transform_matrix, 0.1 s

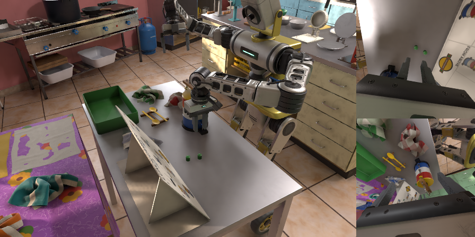R 332 -283 309, 11 41 -91, -97 26 0, 110. L 466 168 158, 0 0 -100, 100 -1 0, 29. Base. Camera 904 879 757, -36 -75 -56, -89 46 -4
right matrix: -0.231 -0.967 0.112 0.332 -0.876 0.256 0.408 -0.283 -0.423 -0.004 -0.906 0.309; gripper: 0.110
left matrix: 0.013 1.000 -0.002 0.466 1.000 -0.013 -0.004 0.168 -0.004 -0.002 -1.000 0.158; gripper: 0.029
base: 0.000 0.000 0.000

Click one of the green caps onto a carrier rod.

left matrix: 0.013 1.000 0.000 0.466 1.000 -0.013 -0.003 0.169 -0.003 0.001 -1.000 0.119
